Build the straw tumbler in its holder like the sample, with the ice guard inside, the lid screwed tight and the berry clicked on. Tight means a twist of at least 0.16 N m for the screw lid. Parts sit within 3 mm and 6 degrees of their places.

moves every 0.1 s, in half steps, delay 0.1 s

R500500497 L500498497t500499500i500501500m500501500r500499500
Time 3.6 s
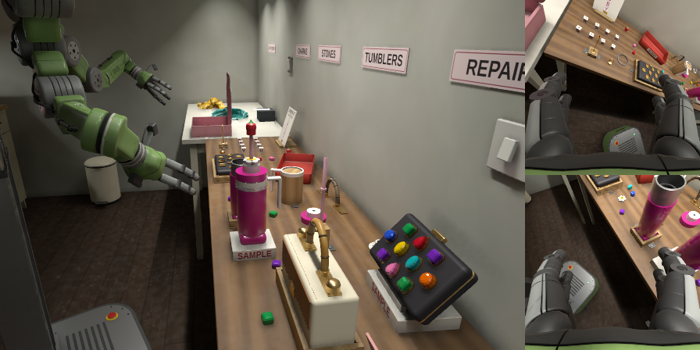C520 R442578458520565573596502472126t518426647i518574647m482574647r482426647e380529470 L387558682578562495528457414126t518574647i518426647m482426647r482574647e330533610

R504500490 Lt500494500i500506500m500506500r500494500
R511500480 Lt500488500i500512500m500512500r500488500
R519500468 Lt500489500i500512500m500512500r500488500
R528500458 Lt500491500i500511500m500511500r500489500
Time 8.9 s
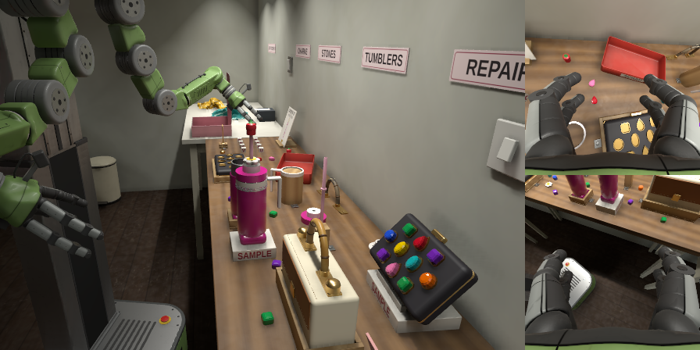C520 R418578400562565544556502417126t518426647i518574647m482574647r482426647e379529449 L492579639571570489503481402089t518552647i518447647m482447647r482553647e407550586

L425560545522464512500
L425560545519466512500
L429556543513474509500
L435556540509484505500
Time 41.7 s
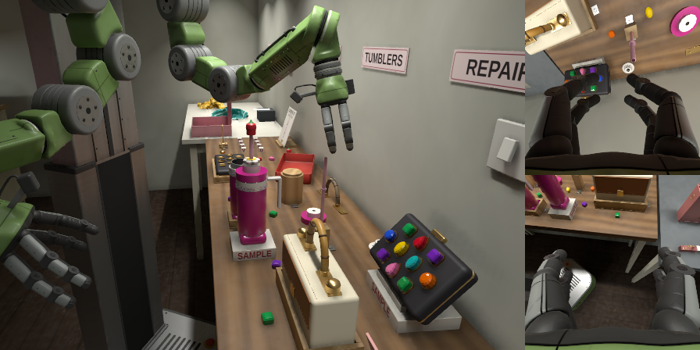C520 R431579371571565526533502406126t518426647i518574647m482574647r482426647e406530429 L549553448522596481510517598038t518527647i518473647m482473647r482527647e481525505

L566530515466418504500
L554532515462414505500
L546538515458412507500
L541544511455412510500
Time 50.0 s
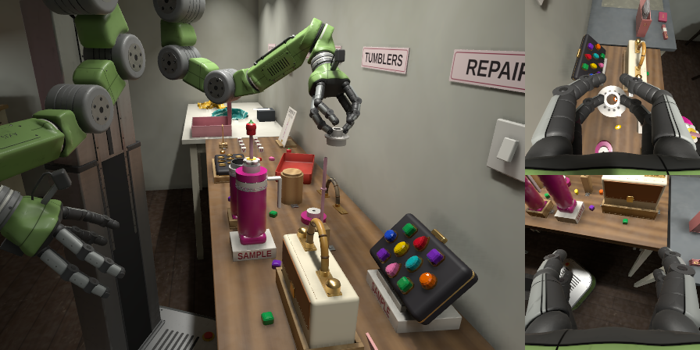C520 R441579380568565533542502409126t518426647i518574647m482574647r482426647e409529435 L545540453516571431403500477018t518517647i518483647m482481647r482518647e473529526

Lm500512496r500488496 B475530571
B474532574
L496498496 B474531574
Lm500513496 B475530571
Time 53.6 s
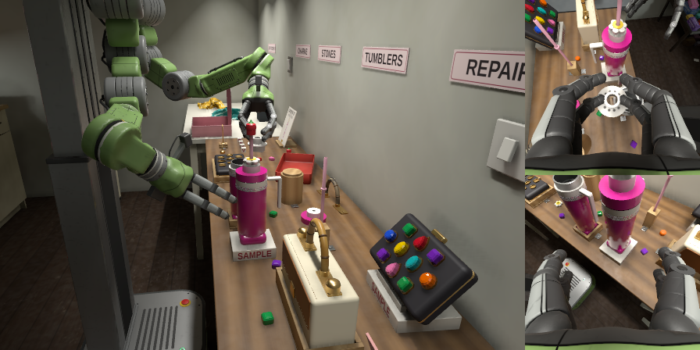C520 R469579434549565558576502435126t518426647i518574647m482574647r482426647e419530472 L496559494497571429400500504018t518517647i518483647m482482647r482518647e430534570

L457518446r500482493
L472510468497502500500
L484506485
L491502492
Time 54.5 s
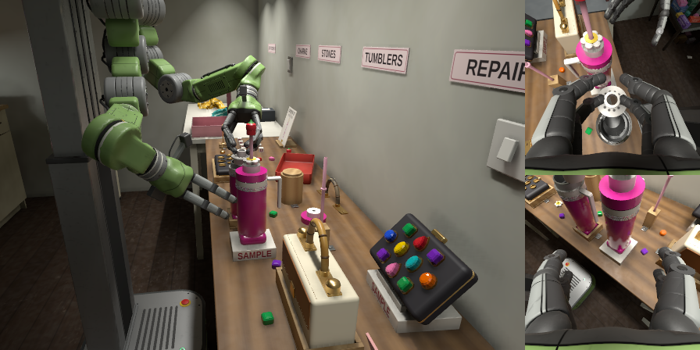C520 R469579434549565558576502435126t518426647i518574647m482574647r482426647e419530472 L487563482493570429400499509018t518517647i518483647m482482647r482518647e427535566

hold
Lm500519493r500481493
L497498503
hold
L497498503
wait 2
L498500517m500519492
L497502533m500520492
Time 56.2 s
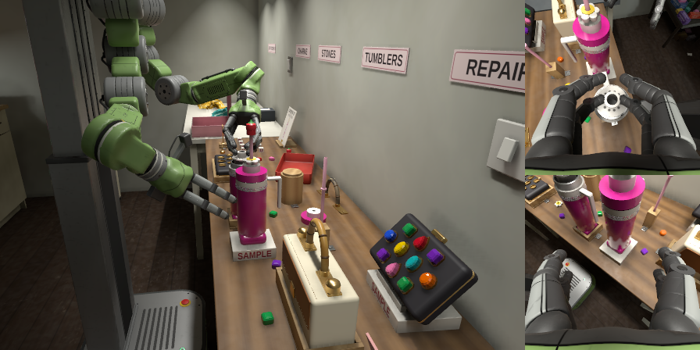C520 R469579434549565558576502435126t518426647i518574647m482574647r482426647e419530472 L487568493493570429400499509018t518517647i518483647m482482647r482518647e423538571

Lm500521492
hold
hold
L496506502r500480491
L496512502m500521491
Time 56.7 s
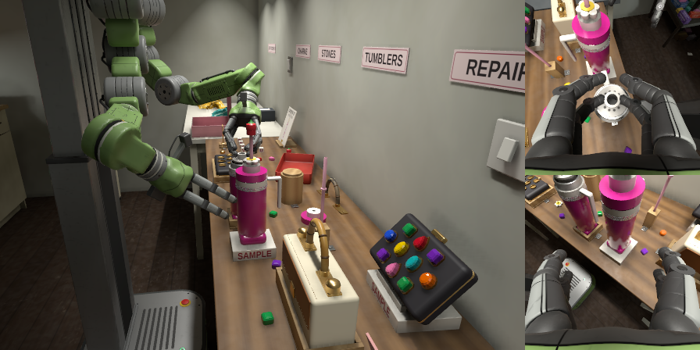C520 R469579434549565558576502435126t518426647i518574647m482574647r482426647e419530472 L487569493493570429400499509018t518517647i518483647m482482647r482518647e423538571

L497514500
L499514501r500480491
hold
hold
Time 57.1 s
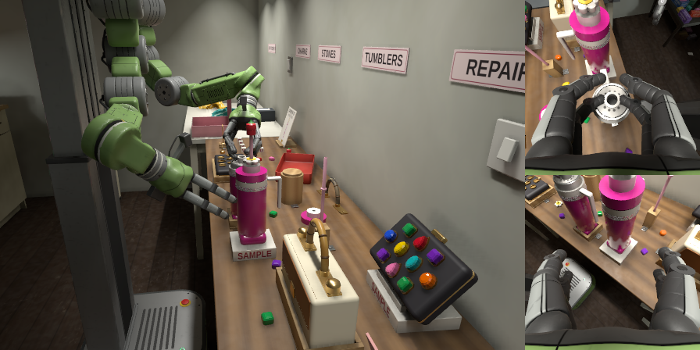C520 R469579434549565558576502435126t518426647i518574647m482574647r482426647e419530472 L487572493493570429400499510018t518517647i518483647m482482647r482518647e423539571

hold
Lm500522491r500479491
Lt500505499i500495500m500516492r500485492
Lt500506500i500494500m500515493r500486493
Lt500505500m500514493r500487493
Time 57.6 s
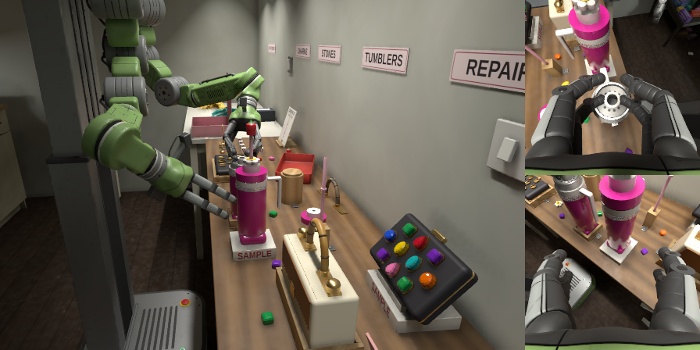C520 R469579434549565558576502435126t518426647i518574647m482574647r482426647e419530472 L487572493493570429400499509022t518520647i518481647m482482646r482518646e423539571

Lm500512494r500488494
Lm500511494r500489495
hold
Lm500510496r500490496
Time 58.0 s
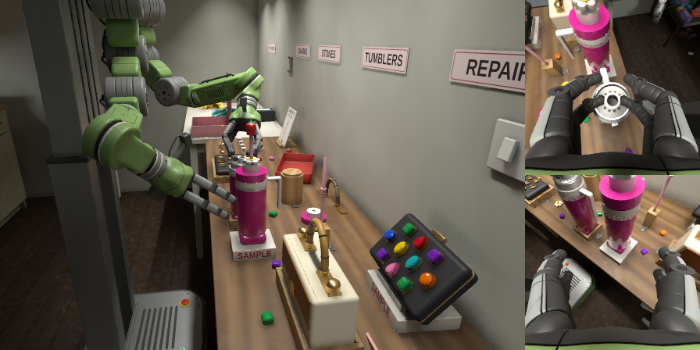C520 R469579434549565558576502435126t518426647i518574647m482574647r482426647e419530472 L487572493493570429400499509030t518523647i518477647m482482644r482518645e423539571

Lm500509497r500491497
Lm500508498r500492498
Lm500507498
Lm500506499r500493498
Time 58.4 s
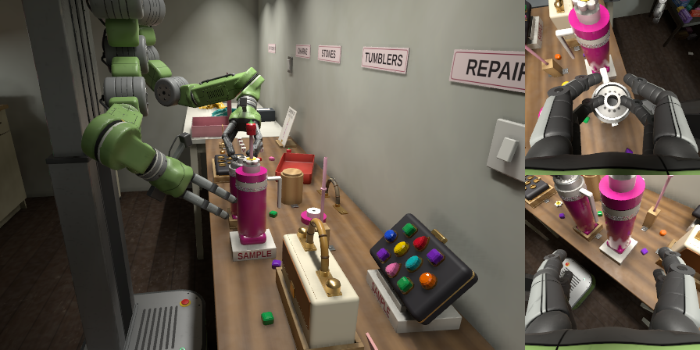C520 R469579434549565558576502435126t518426647i518574647m482574647r482426647e419530472 L487572493493570429400499509030t518523647i518477647m482482645r482519645e423539571

Lm500505499r500494499
Lm500505499r500495499
Lm500504499r500496499
Lm500503500
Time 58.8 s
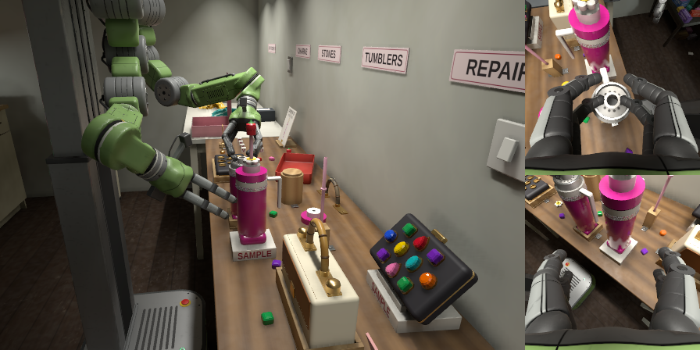C520 R469579434549565558576502435126t518426647i518574647m482574647r482426647e419530472 L487572493493570429400499509030t518523647i518477647m482481645r482519645e423539571

Lr500497500
Lm500502500r500498500
Lm500502500r500499500
Lm500501500r500499500
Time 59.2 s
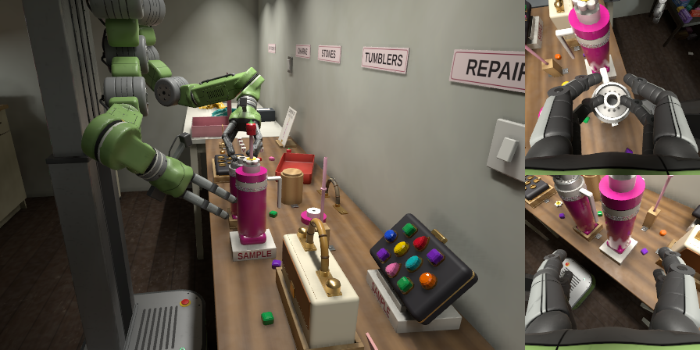C520 R469579434549565558576502435126t518426647i518574647m482574647r482426647e419530472 L487572493493570429400499509030t518523647i518477647m482481646r482519646e423539571

Lm500500499r500500499
Lm500500499r500501500
Lm500499500
Lr500501501
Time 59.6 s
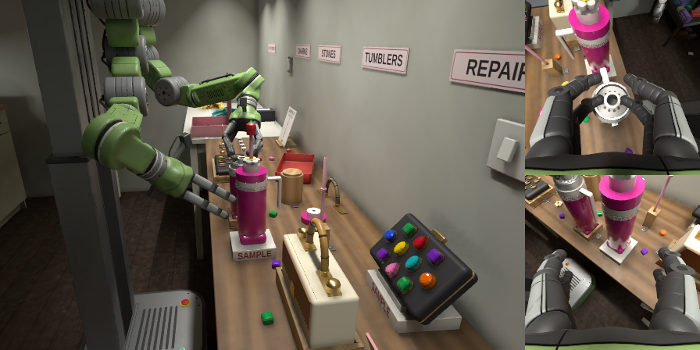C520 R469579434549565558576502435126t518426647i518574647m482574647r482426647e419530472 L487572493493570429400499509030t518523647i518477647m482480646r482520646e423539571

Lm500498501r500502501
Lm500498501
Lr500502500
hold
R499496501t500502500i500498500m500498500r500502500 Lm500499500
R511484505t500508500i500492500m500492500r500508500 L500482508e504500498
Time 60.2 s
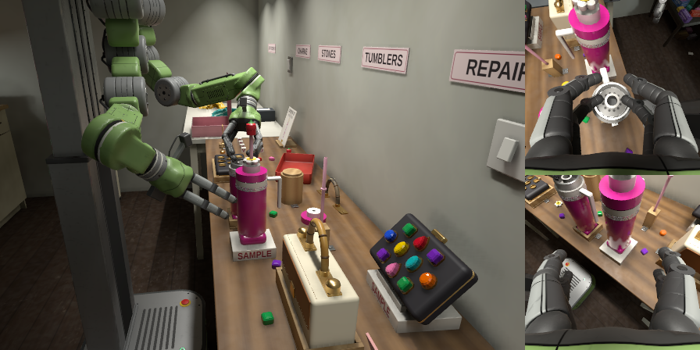C520 R469579434549565558576502435126t518426647i518574647m482574647r482426647e419530472 L487572493493570429400499509030t518523647i518477647m482478647r482523647e423539571

R529466508497498497500t500512500i500488500m500488500r500512500 L506464520e507496501
R550444511491490492500t500511500i500489500m500489500r500511500 L523466549500494500500e507494510
R566428515484482488500t500508499i500489499m500489499r500511499 L538484579500488500500e503496520
R576420516475472480500t500506500i500489500m500489500r500511500 L546496600500476500500e491502527
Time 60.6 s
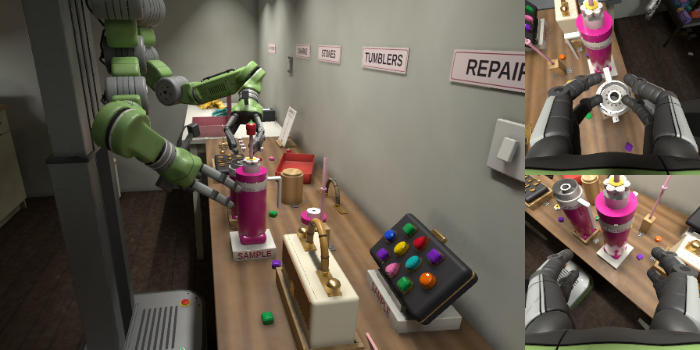C520 R476572435548566558578498437108t518438647i518562647m482562647r482438647e420529472 L489567498494570429400500508030t518523647i518477647m482477647r482523647e423538572

R577416517467460471500t500505500i500496500m500496500r500504500 L547498605500462500500e478506529
R576416516456448465500t500506500i500496500m500496500r500504500 L546498603500450500500e464510527
R574416515451438459500t500499500i500495500m500495500r500505500 L546498600501444499500e460512523
R571420515449432458500t500509501i500477499m500477499r500523499e540472477 L546498600501442499500
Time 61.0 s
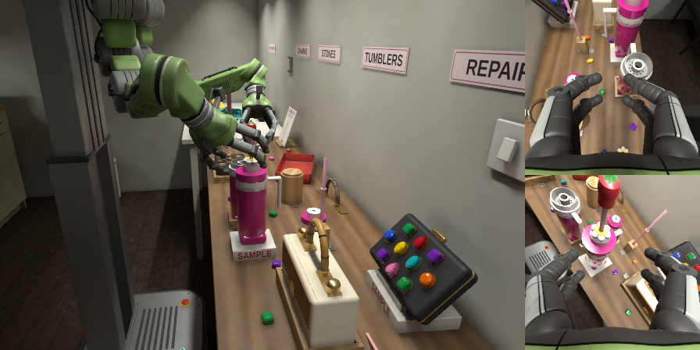C520 R492555438545571554589471465093t518445647i518554647m482554647r482446647e425525469 L501566519512570429402499483030t518523647i518477647m482477647r482523647e419539578

R570424516449428458500t500501500i500499500m500499500r500501500e544474476 L547498602501440499500
R570426516449426461500t500507500i500494500m500494500r500506500e552468477 L547498602501440499500
R571426517451424462500t500499499i500510500m500510500r500490500e557462477 L550498602501440499500
R573432524452422463500e560460482 L550500602500438500500
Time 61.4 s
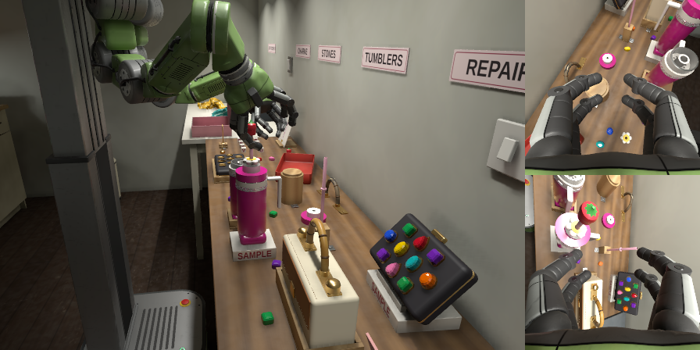C520 R508540441539579548578444528079t518450647i518544647m482544647r482456647e435518464 L512566540540570441417499444030t518523647i518477647m482477647r482523647e412541582

R576442536452420466500e563462491 L549500600500438500500
R577454547454418468500e561460502 L549498600501440499500e496502502
R577466555456416467500 L549498600501440499500e509506503
R577480564458416469500i500501500m500501500r500499500 L549498600501438499500
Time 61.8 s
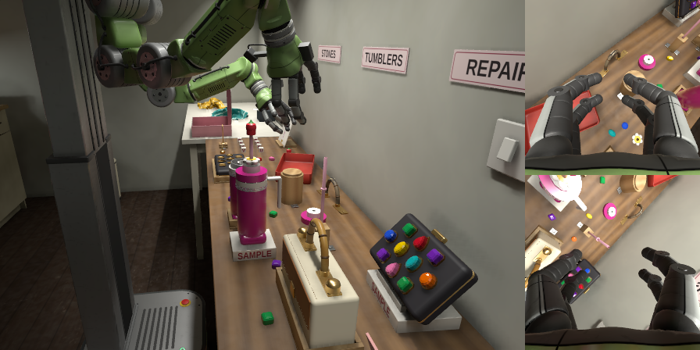C520 R525528447532585541530450581085t518449646i518550647m482550647r482450647e448509461 L524566562561570463449499414030t518523647i518477647m482477647r482523647e411541583

R574490570458416472500 L551498600501440499500
R573496571461414474500 L551498600501444499500
R572502573461412477500 L551496600501452499500
R566516573463410479500 L550496599501464499500
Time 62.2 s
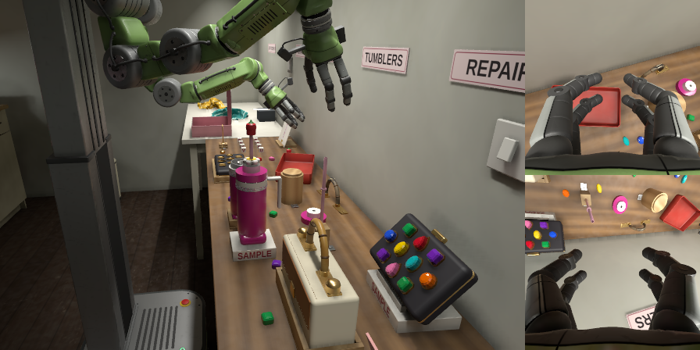C520 R541525460526591533466477591086t518449646i518551647m482551647r482449647e461502466 L535566584570570491488499401030t518523647i518477647m482477647r482523647e416541583

R556536572465408481500 L548496595503478500500
R536560564468408484500 L539498578501488499500
R515578555470408485500 L526498557
R493592543471406487500 L512496531
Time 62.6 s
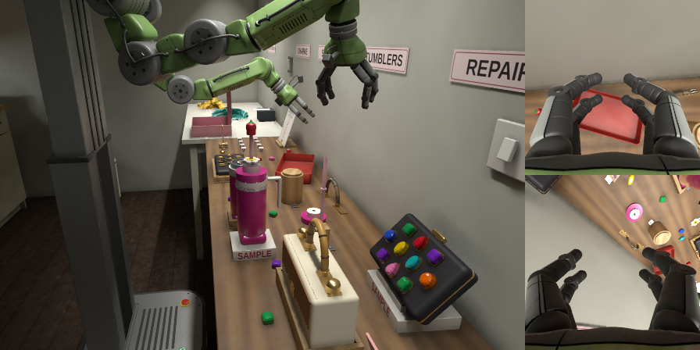C520 R554532475518595524414504551086t518449646i518551647m482551647r482449647e470498474 L546566603571570504506499400030t518523647i518477647m482477647r482523647e427539587

R481596532473406488500e485528527 Le510500504
R478596526476404491500
R478596526477404495500
R480598528479404496500e496536521
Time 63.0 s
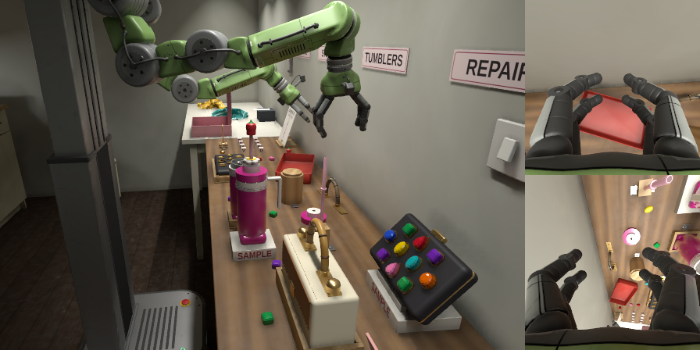C520 R552552482512598515403515482086t518449646i518551647m482551647r482449647e468504480 L548566607571570505507499400030t518523647i518477647m482477647r482523647e429539588

R480598528480404498500e498540523 Le504504501
R478602529482408502500
R477602530484416502500
R474606531489430503500 L496500502
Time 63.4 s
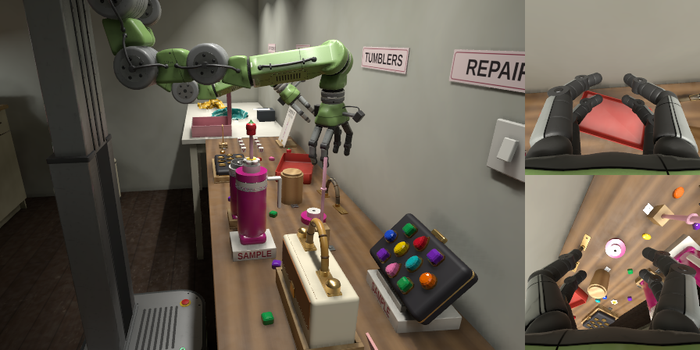C520 R548574488504600506438508422086t518449646i518551647m482551647r482449647e467511484 L548566607571570505507500400030t518523647i518477647m482477647r482523647e429539588

R474606531492444503500
R477604530496462502500
R478600526497476500500
R482582522
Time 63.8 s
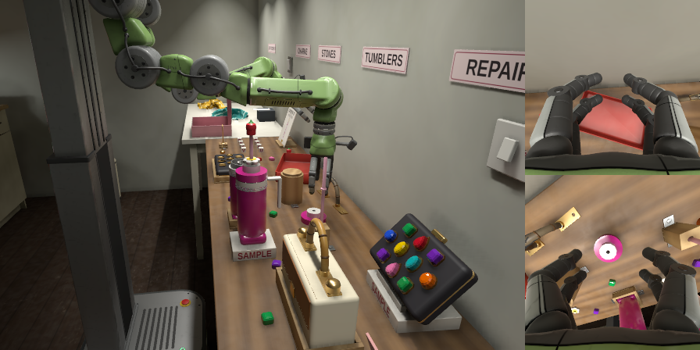C520 R543597494500600500476500403086t518449646i518551647m482551647r482449647e467519488 L548566607571570505507500400030t518523647i518477647m482477647r482523647e429539588

R486556515500498500500
R492528509e500520503 Le503498500
hold
hold
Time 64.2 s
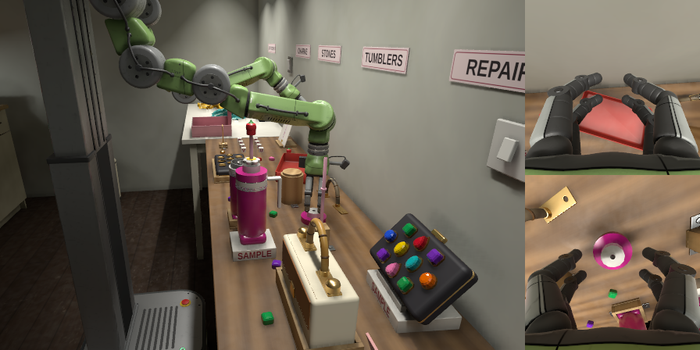C520 R541610498499600500481500402086t518449646i518551647m482551647r482449647e467525490 L548566607571570505507500400030t518523647i518477647m482477647r482523647e429539588

L499496499500500500500
L499498499
hold
L499500499
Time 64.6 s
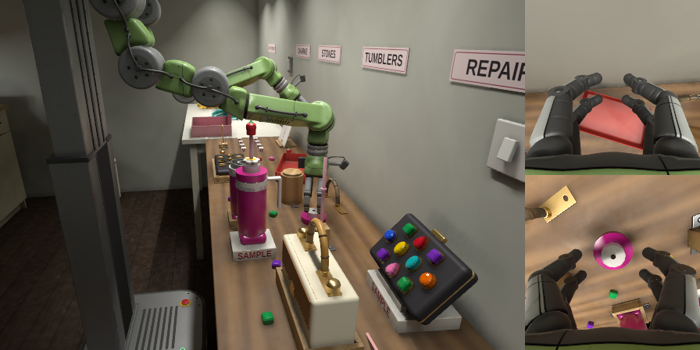C520 R540610498500600500481500402086t518449646i518551647m482551647r482449647e467525490 L548566607571570505507500400030t518523647i518477647m482477647r482523647e429539588

R499496501 L497500497
hold
hold
L499498499
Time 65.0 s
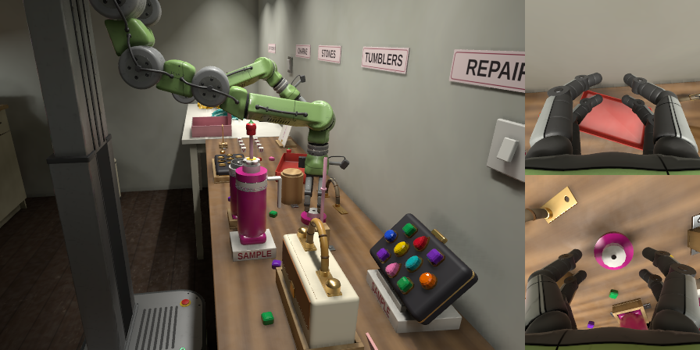C520 R541610498500600500481500402086t518449646i518551647m482551647r482449647e467525490 L548566607571570505507500400030t518523647i518477647m482477647r482523647e429539588

L499498499
R499506499
R497520497
R496532496
R497538497501500499500
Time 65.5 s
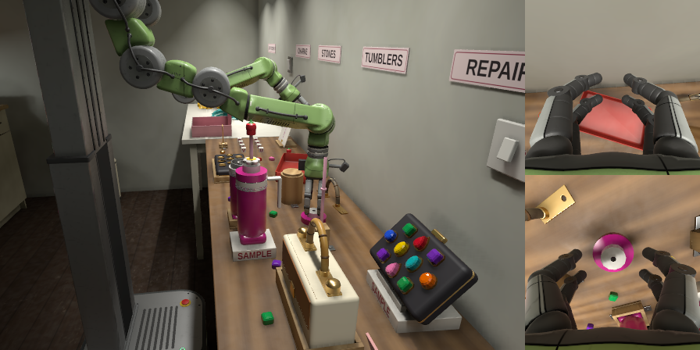C520 R540613498499600500481500402086t518449646i518551647m482551647r482449647e468525490 L548566606571570505507500400030t518523647i518477647m482477647r482523647e429539588

R497538497
R496534499
R497522500
hold
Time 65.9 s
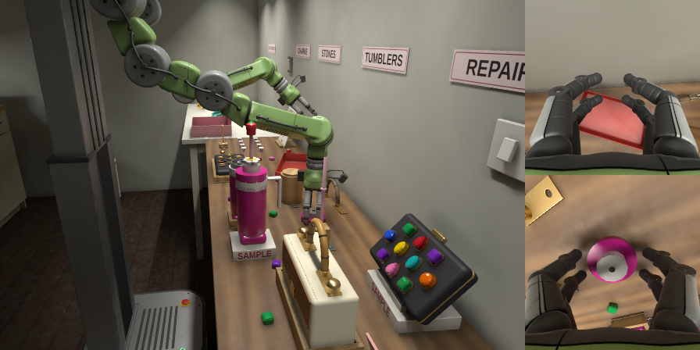C520 R540621497500600500481500402086t518449646i518551647m482551647r482449647e469528490 L548566606571570505507500400030t518523647i518477647m482477647r482523647e429539588

R497500500
hold
hold
Rt500506500i500496500m500496500r500504500
Rt500511500i500490500m500490500r500510500
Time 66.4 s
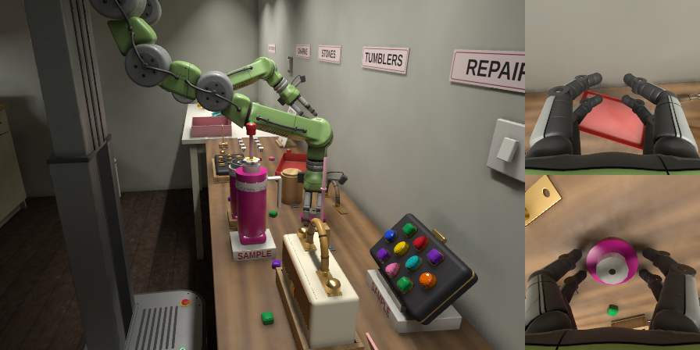C520 R540621498500600500481500402086t518449646i518551647m482551647r482449647e469528490 L548566606571570505507500400030t518523647i518477647m482477647r482523647e429539588

Rt500512500i500489500m500489500r500511500
Ri500488500m500488500r500512500
Rt500504500i500490500m500490500r500510500
Rt500501500i500498500m500498500r500502500
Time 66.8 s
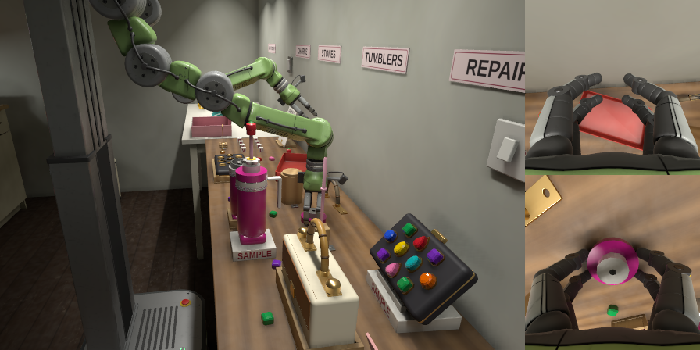C520 R540621498500600500481500402066t518460646i518541647m482541647r482459647e469528490 L548566606571570505507500400030t518523647i518477647m482477647r482523647e429539588

Rt500506500i500493499m500493499r500508499
Rt500511499i500486498m500486498r500516498
Rt500513498i500482497m500483497r500519497
Rm500483497
Rt500511498r500517497
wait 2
R497478500
R496454502
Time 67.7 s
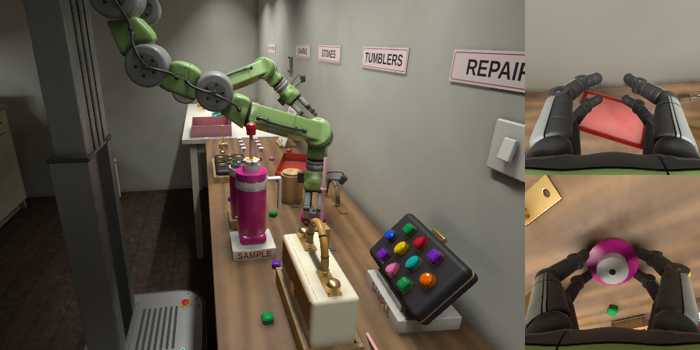C520 R540621498500600500481500402063t519461646i518540647m482539647r482461647e469528490 L548566606571570505507500400030t518523647i518477647m482477647r482523647e429539588

R490428510499498499500
R481412520500494500500
R473404532500486500500
R466404542499478501500
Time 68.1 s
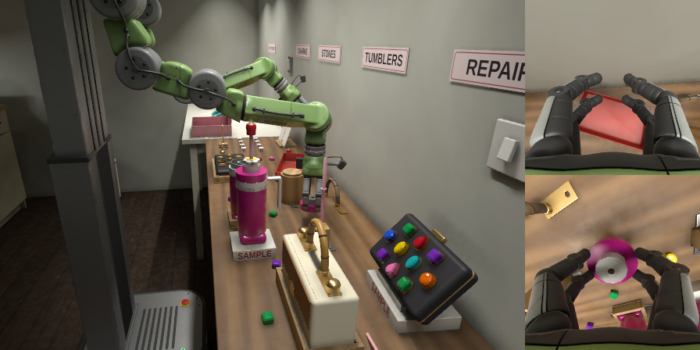C520 R538606500501600500484501401061t519462646i518539647m482538646r482463647e461525491 L548566606571570505507500400030t518523647i518477647m482477647r482523647e429539588

R459406552499472501500
R455412557500470503500
R450420563500470503500
R447426568500470503500
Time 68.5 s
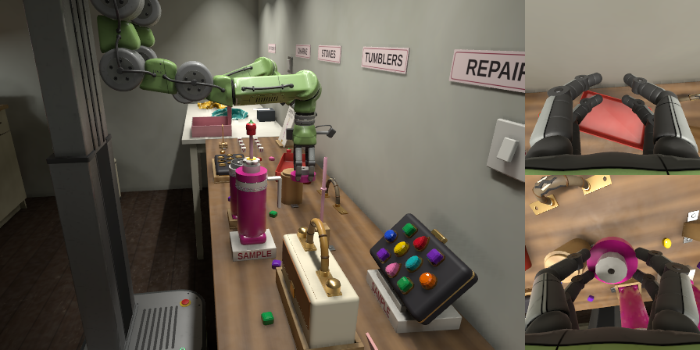C520 R530587511501600500504500400061t519462646i518539647m482538646r482463647e453520494 L548566607571570505507500400030t518523647i518477647m482477647r482523647e429539588

R444430571499470501500
R444432571499470501500e474480519
R444434571501476501500
R448438567501484501500
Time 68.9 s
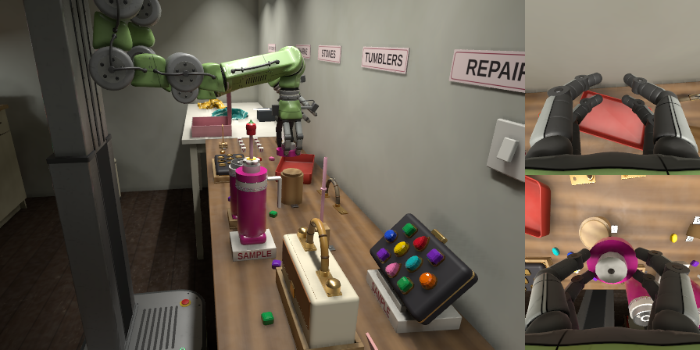C520 R520574525501600500522499403061t519462646i518539647m482538646r482463647e448516497 L548566606571570505507500400030t518523647i518477647m482477647r482523647e429539588

R456450552500492503500
R469464536
R482482519
hold
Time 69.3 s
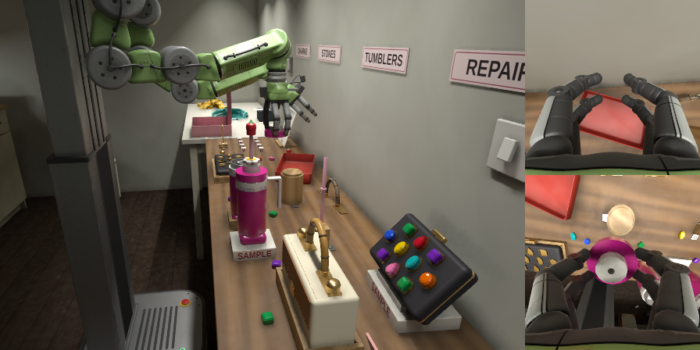C520 R512563536501600500530500405061t519462646i518539647m482538646r482463647e444512500 L548566607571570505507500400030t518523647i518477647m482477647r482523647e429539588

hold
hold
hold
hold
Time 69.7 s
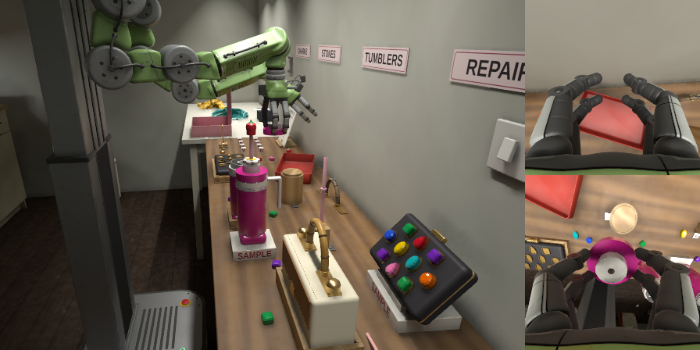C520 R511563537500600500530500404061t519462646i518539647m482538646r482463647e444512500 L548566607571570505507500400030t518523647i518477647m482477647r482523647e429539588

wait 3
B499501497
B496504487
B493508472
B489512456
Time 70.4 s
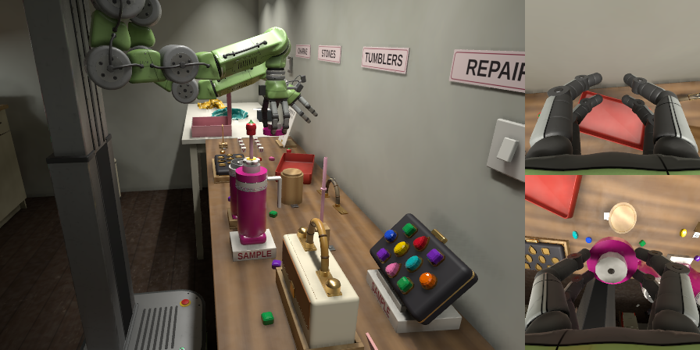C520 R511563536500600500528500404061t519462646i518539647m482538646r482463647e443512500 L549566605571570504506500400030t518523647i518477647m482477647r482523647e429539588

B486516444
B484519436
B483521430
B482522426
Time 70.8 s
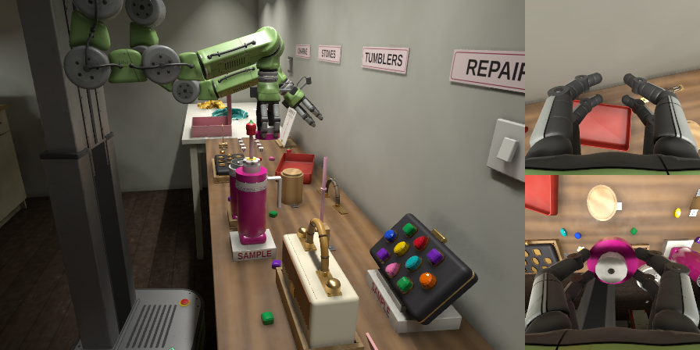C520 R504563522500600500513500401061t519462646i518539647m482538646r482463647e431512497 L551566585571570493490500400030t518523647i518477647m482477647r482523647e431539587

B482521426
B483520431
B485518438
B487515448
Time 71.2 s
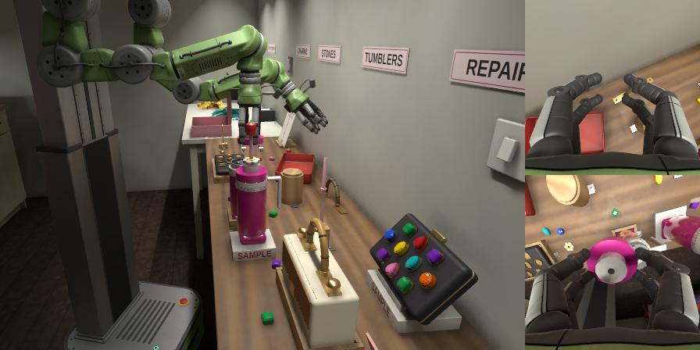C520 R491562506500600500492500400061t519462646i518539647m482538646r482463647e415512497 L551566557568570478469500405030t518523647i518477647m482477647r482523647e434539584

B490511460
B493507474
B497503489
hold
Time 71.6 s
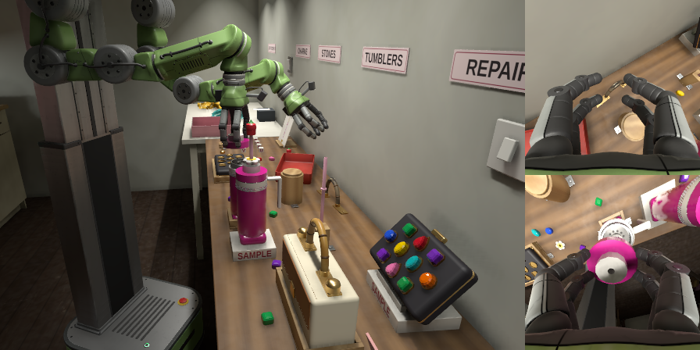C520 R482562498500600500479500402061t519462646i518539647m482538646r482463647e406512498 L548566541564570470458500409030t518523647i518477647m482477647r482523647e435539582

hold
R499510499 B500500499
R497520500500502500500
R497520500e503524500 Le501498499
